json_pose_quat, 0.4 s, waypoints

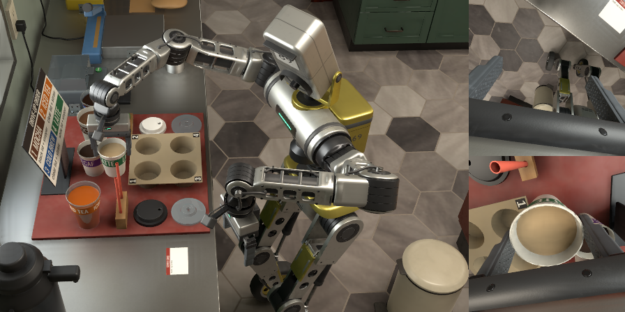R 564 -176 171, 1 0 -100, 94 -33 1, 82. L 395 314 251, 0 0 -100, 0 -100 0, 110. Base. Camera 813 1167 1461, -30 -65 -70, -92 40 3
{"right": {"position": [0.564, -0.176, 0.171], "rotation": [0.003, 0.817, 0.577, 0.003], "gripper": 0.082}, "left": {"position": [0.395, 0.314, 0.251], "rotation": [0.000, 1.000, 0.000, 0.000], "gripper": 0.110}, "base": [0.000, 0.000, 0.000]}

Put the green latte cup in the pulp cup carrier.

{"right": {"position": [0.496, -0.195, 0.212], "rotation": [0.002, 0.817, 0.576, 0.002], "gripper": 0.077}, "left": {"position": [0.394, 0.314, 0.251]}}
